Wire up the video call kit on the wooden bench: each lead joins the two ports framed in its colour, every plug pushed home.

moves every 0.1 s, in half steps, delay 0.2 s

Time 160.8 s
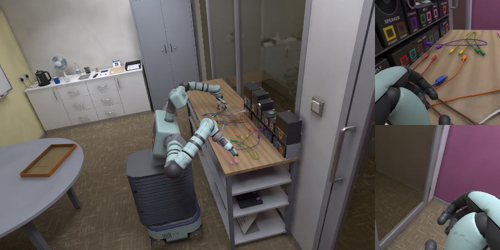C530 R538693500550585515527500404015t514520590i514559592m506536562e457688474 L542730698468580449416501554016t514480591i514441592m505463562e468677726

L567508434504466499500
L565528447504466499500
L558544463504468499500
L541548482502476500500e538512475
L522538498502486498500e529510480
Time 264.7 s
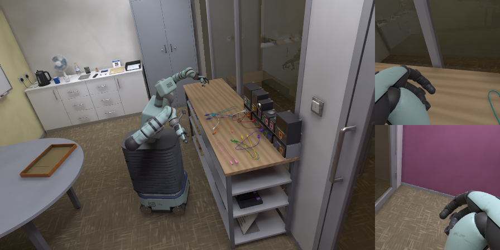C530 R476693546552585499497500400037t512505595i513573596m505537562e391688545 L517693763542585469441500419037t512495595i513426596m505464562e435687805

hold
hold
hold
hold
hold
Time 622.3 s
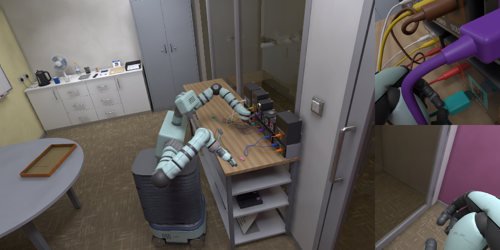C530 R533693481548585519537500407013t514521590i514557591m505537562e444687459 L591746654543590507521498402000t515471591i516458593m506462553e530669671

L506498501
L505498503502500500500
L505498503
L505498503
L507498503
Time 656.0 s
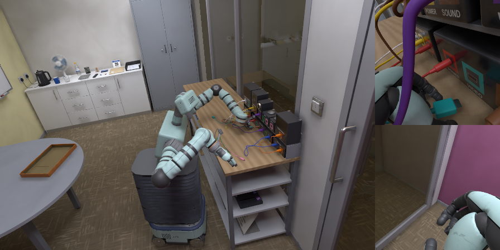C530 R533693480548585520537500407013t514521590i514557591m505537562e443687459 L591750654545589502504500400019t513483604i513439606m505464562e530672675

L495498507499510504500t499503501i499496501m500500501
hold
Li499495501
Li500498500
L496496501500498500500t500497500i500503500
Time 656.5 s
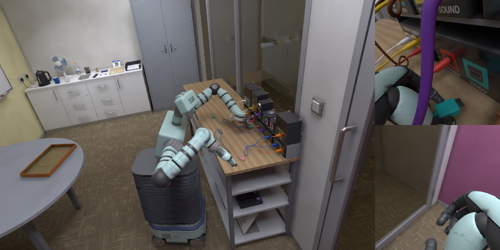C530 R533693481548585519537500407013t514521590i514557591m505537562e443687459 L590750655541591496495498400013t513479604i513443605m505463562e528671679

L494496501500494500500t500494500i500505500
L494498501500490500500
L494498501t500495500i500505500
L496498501500498500500t500499500i500502500
L498496502t502484494i503517494m500500499
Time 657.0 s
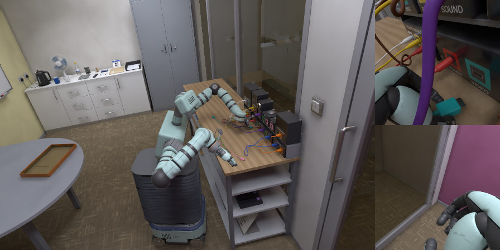C530 R533693481548585519537500407013t514521590i514557591m505537562e443687459 L589750655541591498499498400009t513476605i513445605m505464562e528671678

Lt504469485i506531484m500500497
Lt506460476i509538475
Li508537475m500500497
Li508538474m500500497
hold
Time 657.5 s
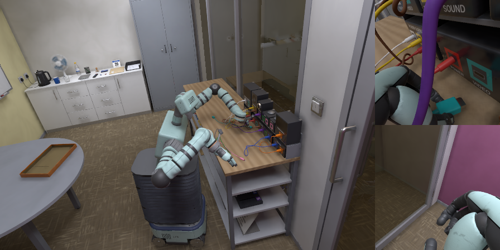C530 R533693481548585519537500407013t514521590i514557591m505537562e443687459 L589750655541591498500498400005t513473604i513447605m505464560e528671678

Li509539474m500500497
hold
hold
L498490500t505462477m500500498
L498484500
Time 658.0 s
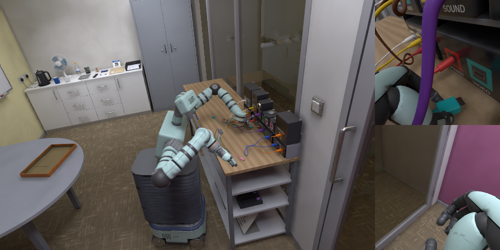C530 R533693481548585519537500407013t514521590i514557591m505537562e443687459 L589750655541591498500498400005t513472604i513447605m505463556e528671678

L502482500501496494500
L506482499504490487500m500499498
L511484496509486482500
L515488495512482477500
L517490493514482475500
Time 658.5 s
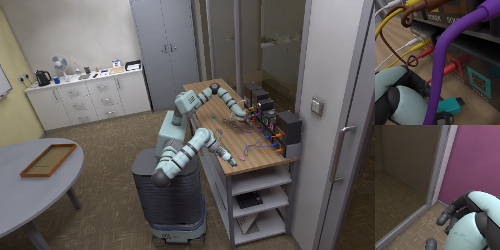C530 R533693481548585519537500407013t514521590i514557591m505537562e443687459 L590747655545589501503500400005t513472604i513447605m505463554e528670677

L515490493514484475500
L507492497507490484500
hold
hold
hold
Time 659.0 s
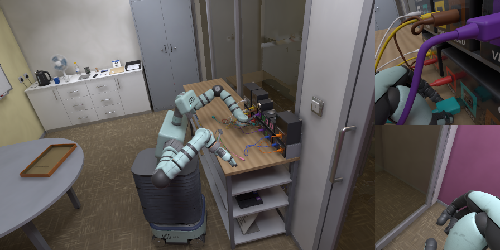C530 R533693480548585519537500407013t514521590i514557591m505537562e443687459 L595745653560578518518508402005t513472604i513447605m505462553e533671667

L503496504498498500500
L507496505496496499500
L505498505496498499500
L503498504
L505496503
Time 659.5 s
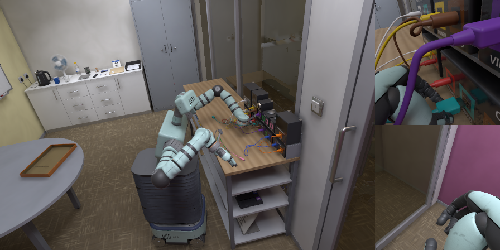C530 R533693480548585520537500407013t514521590i514557591m505537562e443687459 L596744654560578517520506402005t513472604i513447605m505462553e533671667

hold
L504498501
L507498503
hold
hold
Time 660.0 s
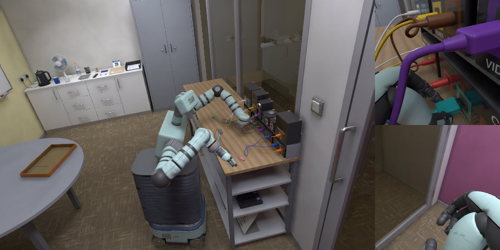C530 R532693480549585520537500407013t514521590i514557591m505537562e443687459 L597744654560578517520505402005t512472604i513447605m505462553e533672667

hold
L504498501498498500500
L504498501496496499500
L506498499496496499500
L506498499496496499500
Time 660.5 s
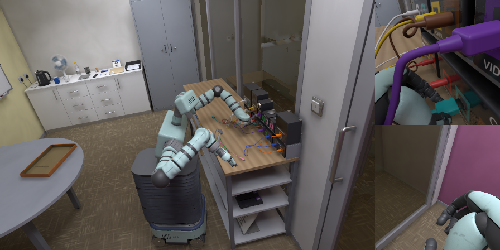C530 R533693481548585520537500407013t514521590i514557591m505537562e444687459 L597744654560578517521505402005t510472603i513447605m505462553e533672667

hold
Lt510463478
hold
hold
L506498501498500498500
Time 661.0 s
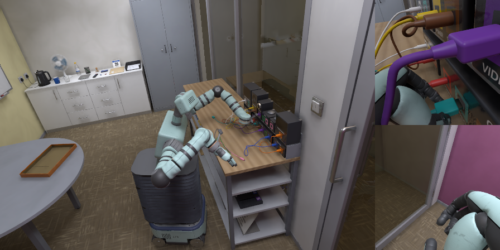C530 R532693481548585519537500407013t514521590i514557591m505537562e444687459 L598744654560578517524502403005t509472603i513446605m505462553e533673667

L508498500498498498500
L510496500498498498500
L510496500496498499500
L510498500
L512500500498500498500
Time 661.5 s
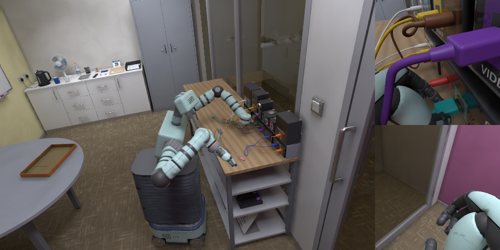C530 R532693481549585519537500407013t514521590i514557591m505537562e444687459 L598744654560578517526501403005t510471603i513446605m505462553e533673667

L510498500498500498500t512464478i510541473
L508498500
hold
hold
L513498502
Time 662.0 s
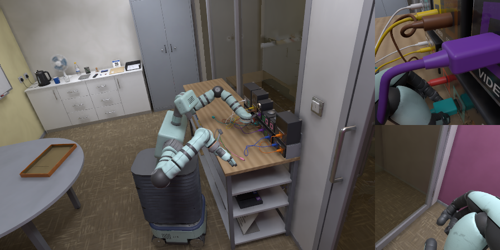C530 R532693481549585519537500407013t514521590i514557591m505537562e444686459 L598744654560578516527498404004t509470603i512445605m505462553e534673667

L516498501498500498500
L516500501t508464477i509541474
L513498502498500498500
L513496502498498498500
L513498502
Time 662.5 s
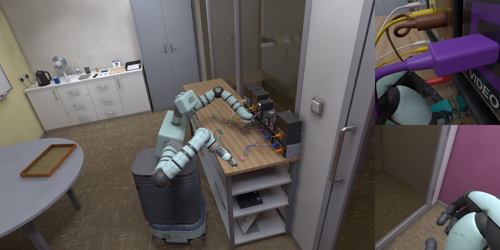C530 R533693481548585519537500407013t514521590i514557591m505537562e444687459 L600744654560579515528498404004t512470603i512445605m505462553e534674667

L513498502t509466479i510543473
hold
hold
Lt511468480i510544472
Lt513463474i512547465
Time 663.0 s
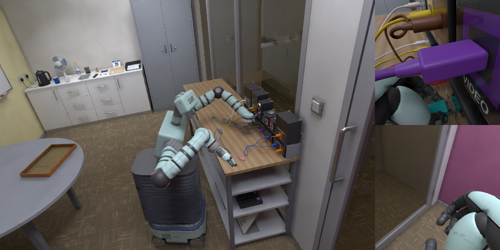C530 R532693481549585520537500407013t514521590i514557591m505537562e444687459 L601744654560579516529497404003t507468602i512443606m505462553e534674667

L506498501t514459468i514550458
L506496501t514459466i514551456
L506494501t514460467i514552455
Lt515464471i515554455
L505496503t515467474i515556454
L507496505
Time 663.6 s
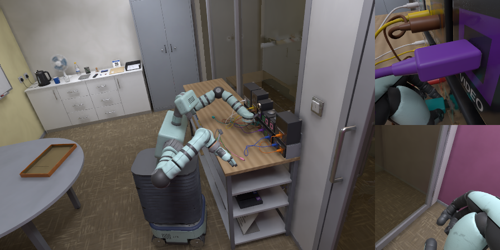C530 R533693480548585520537500407013t514521590i514557591m505537562e444687459 L602743653560578515529497404000t506461599i512438605m505462553e534674666

L511496504
L513498504
hold
hold
Lt518471477i514555461
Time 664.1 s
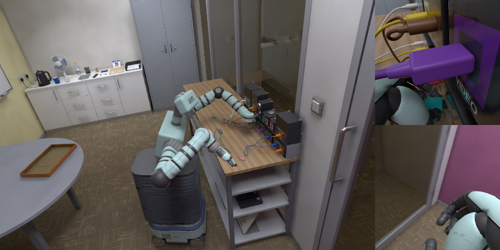C530 R532693480549585520537500407013t514521590i514557591m505537562e444687459 L602743653560578516529496404000t503459598i512437604m505462553e535675666

Lt518473481i513554465
Lt518475483i513553467
L507500505t518476485i513552469
Lt518477485
Lt518477486i513551470
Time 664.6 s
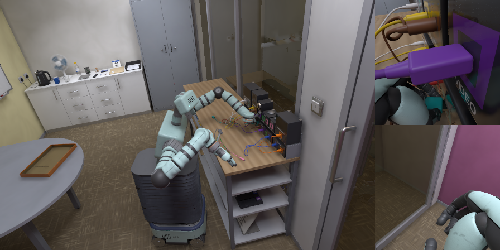C530 R532693480549585520537500407013t514521590i514557591m505537562e444686459 L602743653560578516529496404000t503460598i512437604m505462553e535675666

hold
Li513550471
Lt516476485
Li513549472
hold
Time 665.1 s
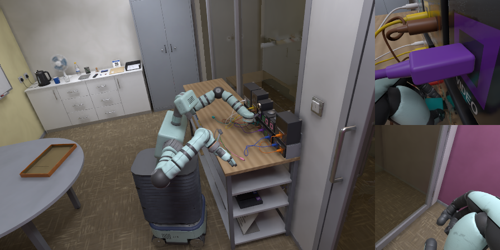C530 R532693480549585520537500407013t514521590i514557591m505537562e444686459 L602743653560578515529497404000t506463600i512438604m505462553e535675666

L509500502
L508500500
hold
L508500500
L508500499
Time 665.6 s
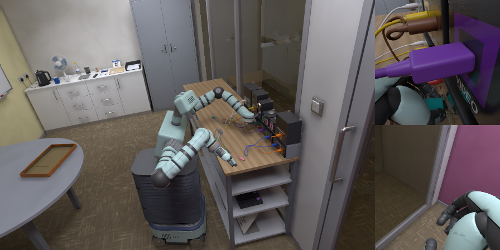C530 R532693481549585519537500407013t514521590i514557591m505537562e444686459 L602743653560578516529497404000t508463600i512438604m505462553e535675666

Lt514476485
L508500499
hold
hold
hold
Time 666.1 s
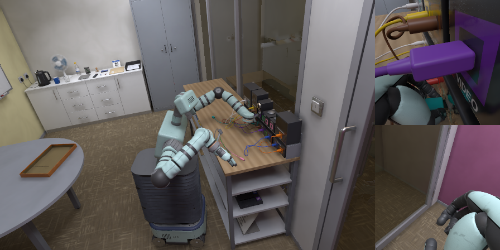C530 R532693481549585519537500407013t514521590i514557591m505537562e444686459 L602743653560578516529497404000t509463601i512438604m505462553e535675666

hold
L506498499
L502498502t512476486
L502498502
L500498502
hold
Lt510473484i512547473
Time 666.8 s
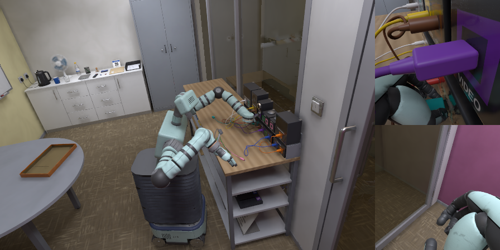C530 R533693481548585519537500407013t514521590i514557591m505537562e444687459 L602743653560578516529497404001t511465601i512439604m505462553e534674666

L502496502
hold
hold
L500498502t505484493i505527491
L499498504t500499500i500500501
L499498504t500500499i499498500
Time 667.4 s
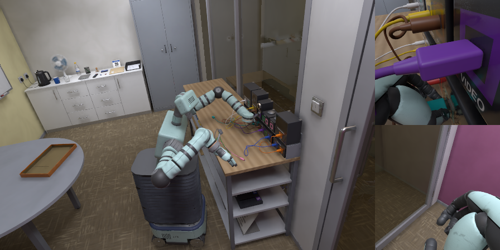C530 R533693481548585519537500407013t514521590i514557591m505537562e444687459 L601743653560579515529497404002t512466602i512440604m505462553e534674666

L501498506t500500499i498498499
L500498508t501501499i499498499
L496496509t501502500i500498500
L494496509t502511501i500494500m500501504
Lt502515501i500496500m500500505
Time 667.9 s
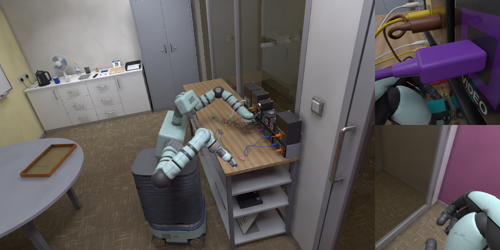C530 R533693480548585520537500407013t514521590i514557591m505537562e443687459 L601744654560578515529497404007t511470603i512438605m505462553e534674667

L491498504500502502500t502515501i500499500m500500505
L482498501501504504500t500507501i500502501m500500505
L480498500501506504500t500501501i500504501m500500504
L480498500501506504500t500498500m500500504
L479498498501504504500t500498500
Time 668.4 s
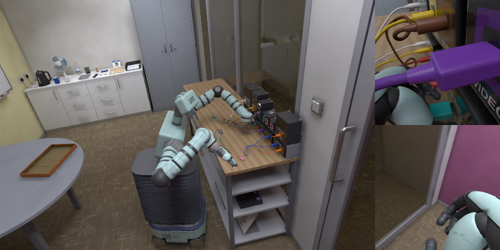C530 R533693481548585519537500407013t514521590i514557591m505537562e443687459 L600744655560579515528497404024t513485604i512434605m505463558e533673669

L479498498503504504500
L482496499503506504500
L482498499501504504500
L488498500500502502500
hold
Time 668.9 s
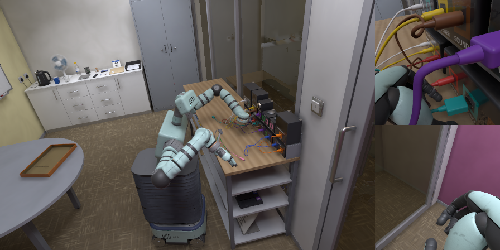C530 R533693481548585519537500407013t514521590i514557591m505537562e443687459 L594744654558581513523500403021t513484604i512437606m505463562e531671671

hold
L499498504500506500500t500498500i500505500
L499498506500512500500t500492500i501510500
L500498508498514500500t500489500i501513500
L500498508498512500500t500489500i501507499
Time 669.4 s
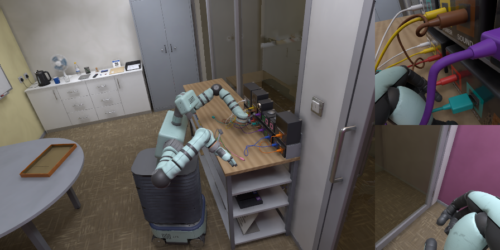C530 R533693480548585520537500407013t514521590i514557591m505537562e443687459 L593744654557581512519500402021t513484604i512438606m505463562e531670672

L499498506t500495500i500503499
L499498504500502500500t501487495i502516494m500500499
Lt500499500i500501500m500501500
Lt500492498i501506498
Lt503472486i505524486m500500498
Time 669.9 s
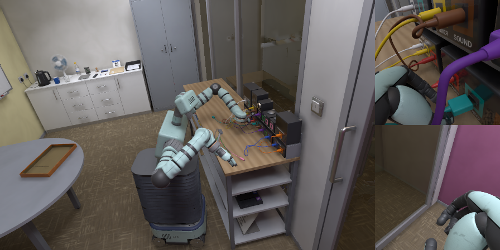C530 R533693481548585519537500407013t514521590i514557591m505537562e443687459 L593744655558582506511500401003t513472604i513450605m505463562e529670675

Lt508457468i510538467m500500497
Lt507460470i509537469
L500496502t506464475i509534474m500500497
L500496498500494500500t505467479i508532477
L501496494500488500500t504471483i506529482m500500497
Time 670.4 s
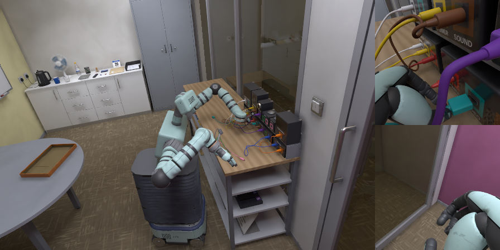C530 R533693481548585519537500407013t514521590i514557591m505537562e443687459 L593744655557582506511500401000t513466603i514454604m505463560e529670675

L501498494500488500500t503476488i505524487
L501498494500488500500t502480491i504521490m500500497
L504498497500490500500t502483493i503517492
L506498499500494498500t501486495i502513494m500500498
L508498500500496498500t501490497i501510497m500500498
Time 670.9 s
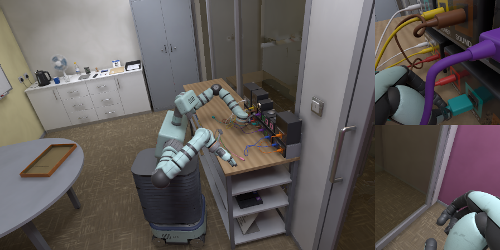C530 R533693481548585519537500407013t514521590i514557591m505537562e443687459 L593744654556582512520500402000t513467603i514454604m505463556e531670671

L508498500t502492498i502508498
Lt502494498i501507498m500499498
L507500503500500500500t502496499i501506498m500499499
Lt502497499i501505498m500500501
Lt502498500i501505499m500501503
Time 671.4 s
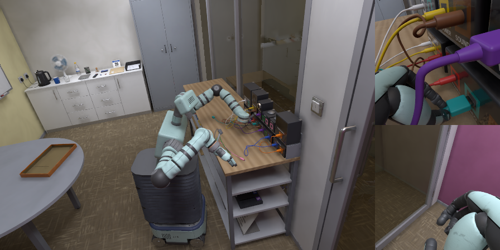C530 R532693481549585520537500407013t514521590i514557591m505537562e444687459 L594744654556582514524500403000t511467604i513453605m505463553e532671670

L504498501t502499500i501504499m500500502
L506498499t502501500i501503499m500500502
L505498495t502504500i500499499m500500502
L505498495t502507501i500497499m500501506
L505498495t501507501
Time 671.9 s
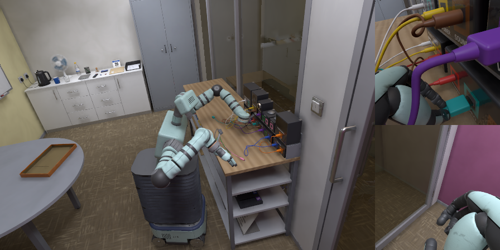C530 R533693481548585519537500407013t514521590i514557591m505537562e444687459 L594744654556582514524500403000t511466604i513452606m506463555e532671669

Lt501506501m500500504
Lt500502501
L502498502m500500501
Lt500499500i501504500
Li501505500
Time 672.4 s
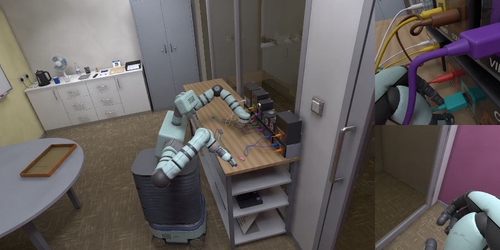C530 R533693481548585519537500407013t514521590i514557591m505537562e444687459 L595744652556582514524500403007t513474605i512445606m506463561e532671668

Li501506499
hold
L504496501i501506499
L506494499i501506499
L506494499i501507498
L506494499
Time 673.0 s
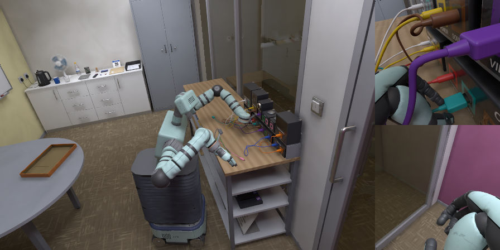C530 R533693481548585519537500407013t514521590i514557591m505537562e444687459 L595744652556582514524500403006t513473605i512445606m506464562e532671668

L508496499i502509498
L510496500i502510498
L512496500i502511497
L512498500
L512500500i502513496
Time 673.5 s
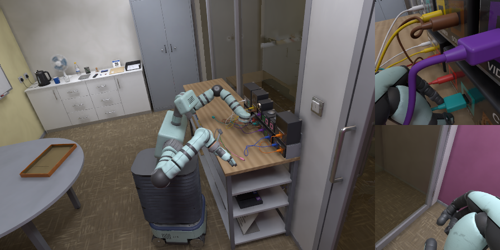C530 R532693481549585519537500407013t514521590i514557591m505537562e444687459 L595743652555582514525500403007t513473605i512444606m506464562e533671668

Li503514496
Li503515496
hold
Li503516495
L513496495i503517495
L513496493i503518495
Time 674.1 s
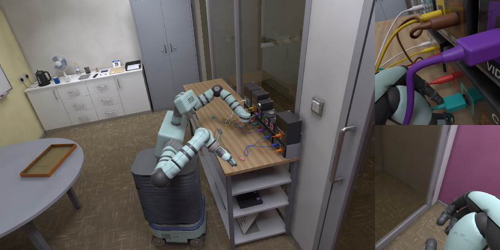C530 R532693481549585519537500407013t514521590i514557591m505537562e444686459 L595743652555582515525500403007t513473605i512444606m506464562e533671667

L513496493i503518494
L515496495i504519494
L517496495i504520494
L520498496i504520493
L522500498i504521493
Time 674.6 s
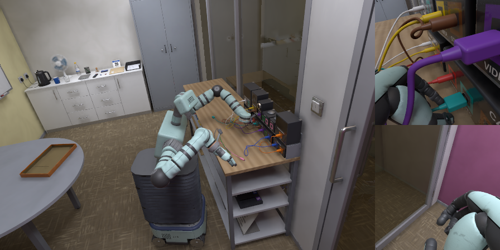C530 R532693481549585519537500407013t514521590i514557591m505537562e444686459 L595742651555582515526500403006t513473605i512444606m506464562e533671666

L522502500
hold
hold
hold
hold
L523502502
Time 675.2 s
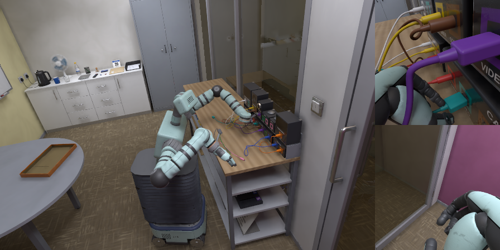C530 R532693481549585520537500407013t514521590i514557591m505537562e444686459 L595742651555582515526500403004t513473605i513448605m506464562e533671666

hold
L521504504
L522504506
L522504506
L523504506
Li503515494
Li503514495
Li502511496
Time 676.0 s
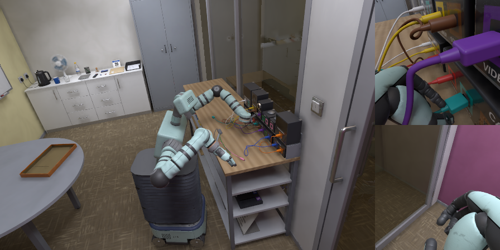C530 R532693480549585520537500407013t514521590i514557591m505537562e444686459 L595742651555582515526500403003t513473605i513451605m506464562e533672666

Li502510497
Li502509497
L517502503
L511502504i502508498
L505502503i502507498
L500500500i501505498
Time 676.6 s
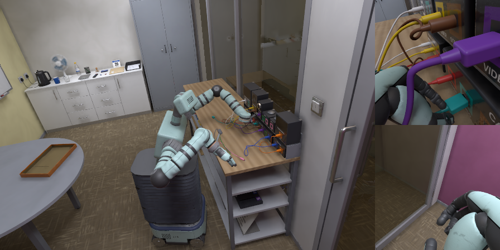C530 R532693480549585520537500407013t514521590i514557591m505537562e444686459 L595742651555582514525500403002t513473605i514453604m506464562e533671667

L494498501i501504499
L488494500i501503499
L482488501i500502500
L479482506500502500500i499500500
L478482510497506507500i499495501
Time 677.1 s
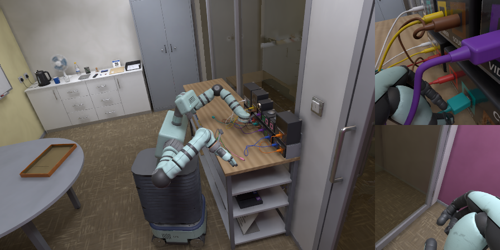C530 R533693481548585519537500407013t514521590i514557591m505537562e444687459 L594742651556582514524500403001t513473605i515455604m506464562e532670668

L476486513497512515500i499494501
L476488515496516521500i499494501
L477490517496516523500
L486492511497510515500
hold
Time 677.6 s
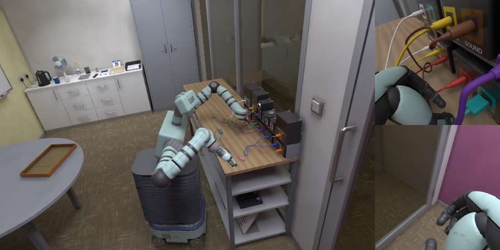C530 R533693481548585520537500407013t514521590i514557591m505537562e443687459 L587739654547588506514500401004t513473605i513449605m506464562e527666674

hold
L498498500
hold
Lt500504501i500494502
Lt500515502i499482502
Lt500528501i500471500
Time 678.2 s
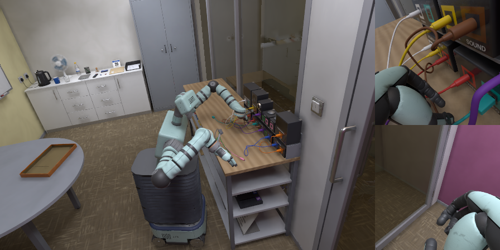C530 R533693481548585519537500407013t514521590i514557591m505537562e443687459 L586739654543590504511499401004t513473605i513448605m506464562e526665677

Lt500532498i500470497
Lt500524496
Lt500513497
hold
hold
